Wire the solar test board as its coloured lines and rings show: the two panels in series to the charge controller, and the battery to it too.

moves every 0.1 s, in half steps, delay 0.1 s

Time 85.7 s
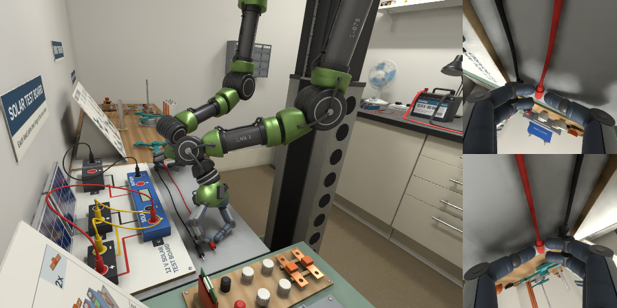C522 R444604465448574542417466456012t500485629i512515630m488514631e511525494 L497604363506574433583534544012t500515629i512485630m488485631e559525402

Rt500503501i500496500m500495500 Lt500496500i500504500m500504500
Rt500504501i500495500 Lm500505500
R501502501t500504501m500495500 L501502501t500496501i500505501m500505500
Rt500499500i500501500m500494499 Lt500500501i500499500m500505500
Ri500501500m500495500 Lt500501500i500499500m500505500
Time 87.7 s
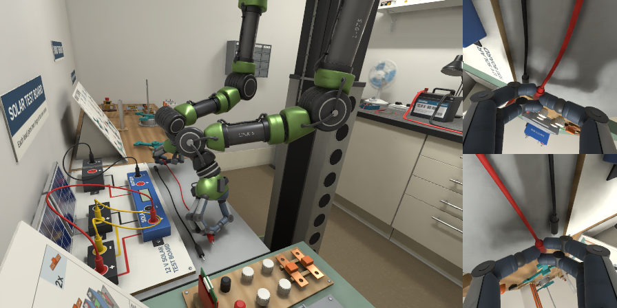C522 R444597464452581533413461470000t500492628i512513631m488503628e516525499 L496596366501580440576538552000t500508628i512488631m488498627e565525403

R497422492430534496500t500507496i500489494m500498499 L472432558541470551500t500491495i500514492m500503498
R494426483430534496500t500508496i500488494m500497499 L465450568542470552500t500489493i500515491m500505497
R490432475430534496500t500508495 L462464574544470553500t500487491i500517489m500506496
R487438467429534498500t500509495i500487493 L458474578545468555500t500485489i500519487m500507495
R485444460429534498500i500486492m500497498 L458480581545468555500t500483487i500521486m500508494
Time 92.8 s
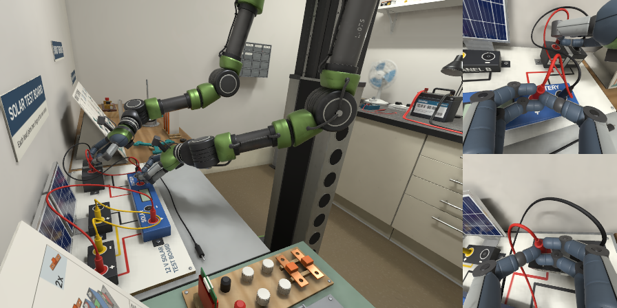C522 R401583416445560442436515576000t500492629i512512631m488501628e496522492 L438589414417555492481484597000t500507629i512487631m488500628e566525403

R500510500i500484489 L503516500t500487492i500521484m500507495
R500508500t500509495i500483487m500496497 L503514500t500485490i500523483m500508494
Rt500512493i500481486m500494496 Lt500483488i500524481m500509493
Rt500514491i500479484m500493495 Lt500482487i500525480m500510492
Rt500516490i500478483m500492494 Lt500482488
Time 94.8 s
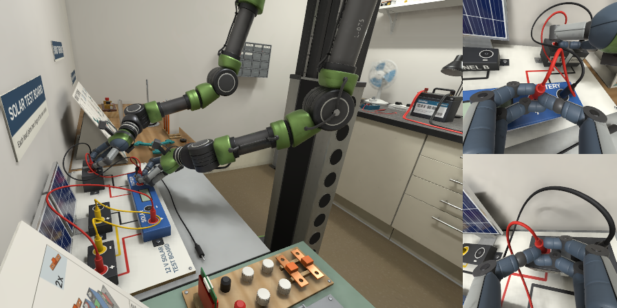C522 R401586416444559441436515576000t500493629i512513631m488498627e494522491 L438591415416554492481484597000t500506627i512487631m488503626e564525403

Rt500518488i500474479
hold
hold
L498516496
R500518500 L497516494
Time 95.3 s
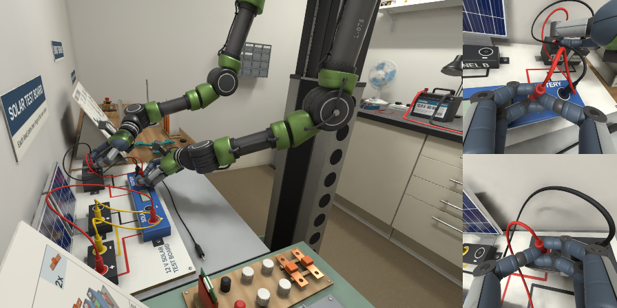C522 R401586416444559441436515575000t500493629i512513631m488498627e494522492 L438592415416554492481484597000t500506626i512486632m488503626e564525403

R500520500 L497520494
R500522500 L497522494
R501524499t500521482i500478487
R501526499 L500524494
L500524494
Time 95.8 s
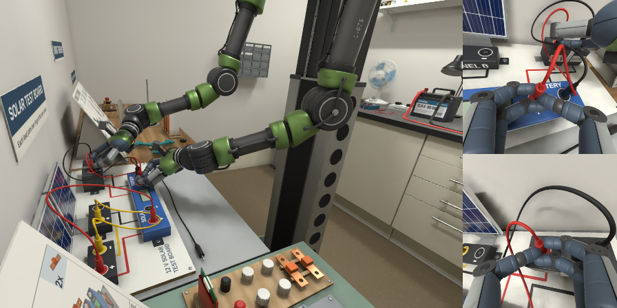C522 R401586416444558441436514576000t500494628i512513631m488498626e494522491 L437592414416554492481484597000t500506626i512487631m488503625e563525403

R500524500
hold
hold
hold
R501512501t500511493i500487494m500496497 L500512497t500490493i500513494m500504497
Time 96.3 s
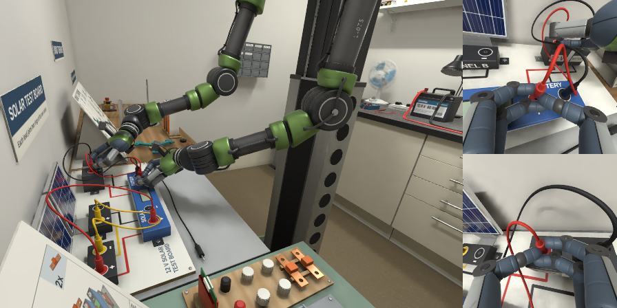C522 R401586416444558441436514575000t500494627i512513631m488498626e493522491 L437592414416554492481484597000t500506626i512487631m488503625e563525403

R501502501t500500501i500499500m500499500 L501502499t500499500i500501500m500501500
R503498500t500498500i500501500m500501500 L503498500t500501500i500499500m500499500
Rt500497500i500502500m500503500 L500498500499500499500t500502500i500498500m500497500
R500494497504500504500t500496500i500503500m500504500 L499494501494500497500t500504500i500497500m500496500
R497486497509502508500t500493501i500506500m500513502 L500488500487500494500t500507501i500494499m500488501
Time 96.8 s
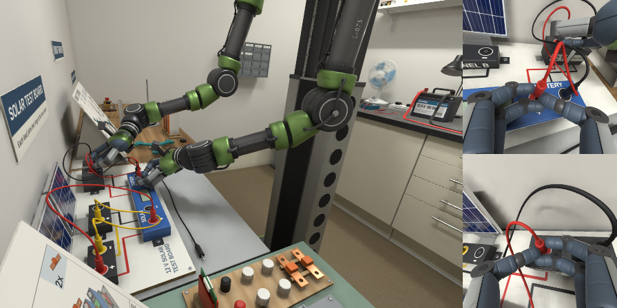C522 R401586416445560442436514576000t500491627i512516632m488500626e495522492 L437592414417556492480485597000t500508626i512484632m488500626e564525403

R494478497518502513500t500493502i500505499m500516503 L499480499478500488500t500507502m500486503
R493472499522500517500t500494502i500501499m500514504 L498476496472498486500t500506502i500497499m500488504
R490474499522500517500i500497499m500512504 L497478494472498486500i500501499m500492503
R491480498519500515500m500509504 L498482496478498488500m500494502
R496488499m500502501 L498490496487498494500t500501501i500503499m500495502
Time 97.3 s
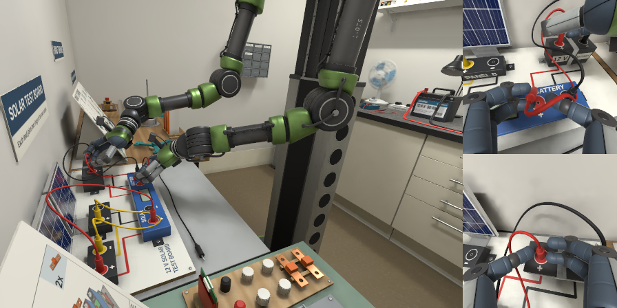C522 R399582416438561451436497577017t500483629i512517631m488518631e498523492 L437588413423561481479504598016t500516629i512480631m488486630e565525404

Rm500498500 L501494499m500496502
R501498501501500501500 L503498500497500500500
L503498500i500502500m500501500
Li500502500
hold
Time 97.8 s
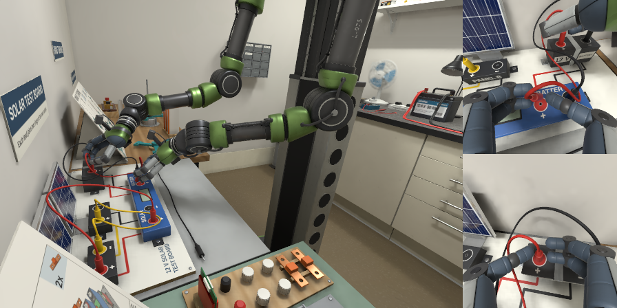C522 R399581416437561452436494577016t500483629i512516630m488516631e498523492 L436587413423561479479507598017t500517630i512483630m488483631e565525404

hold
R503498500
hold
hold
hold
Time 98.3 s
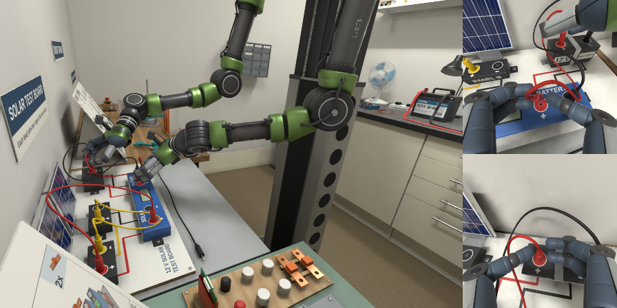C522 R399581416437561452436494577016t500483629i512516630m488516631e498523492 L436587413423561479479507598016t500517630i512484630m488483631e565525404

hold
Rt500505500i500495500m500495500 L501500501t500495500i500504501m500506500
R503500500 L503500503
R504500498t500505500i500495500m500495500 L502500504t500495500i500505500m500506499
Rt500505500i500495500m500495500 Lt500495500i500506500m500506500
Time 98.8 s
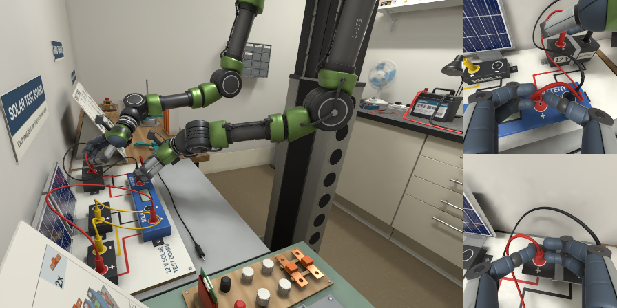C522 R399581415437561452436494577007t500488630i512512631m488512631e498523492 L436588413423561479479507598008t500512630i512487631m488488631e565525404

R504500498t500505500i500495500m500495500 L502500504t500500499i500505500m500501500
Rt500501500i500495500m500500499 Lt500501500i500505500m500500499
Rt500499499i500495500m500500499 L501500501t500499499m500502498
Rt500499499i500495500 Lt500489494i500506496m500509495
Ri500495500 Lt500482487i500511492m500515492
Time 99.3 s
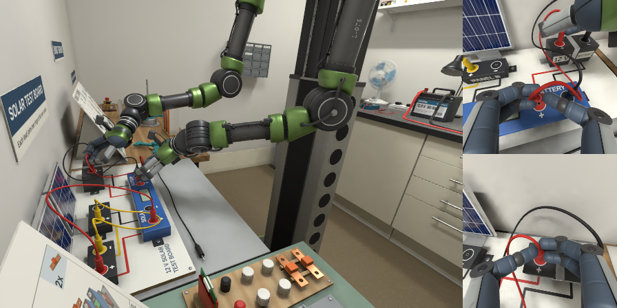C522 R399581415437561452436494577003t500489630i512505631m488512631e499523492 L436588414423561479479507598002t500511629i512494630m488489631e565525404

Ri500495500 Lt500483488
Rt500509495i500494496m500493497 Lt500486490i500506496m500518489
Rt500517488i500489491m500486492 Lt500490494i500505497m500520487
Rt500522481i500484487m500481488 Lt500492495i500506498m500509495
Rt500520483 Lt500491495i500507497
